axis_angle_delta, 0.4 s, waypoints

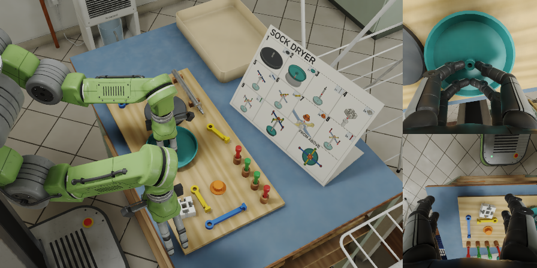R 328 -365 147, 0 0 -100, 0 100 0, 126, tips 18 -74 147, 18 74 147, -18 74 147, -18 -74 147. L 453 -97 46, 0 0 -100, -26 -97 0, 16, tips 18 15 146, 18 -17 146, -18 -7 142, -18 7 143. Base. Camera 190 -810 1108, 29 53 -80, 88 -47 0

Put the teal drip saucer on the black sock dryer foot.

right position: 0.0 0.0 0.0
left position: 3.2 0.3 3.1; rotation: 0.02 0.03 1.00 10.2; gripper: 0.2; thumb: 0.0 -0.8 -0.3; index: 0.0 1.0 -0.4; middle: 0.0 0.2 -0.1; ring: 0.0 -0.2 -0.1
base: 0.0 0.0 0.0
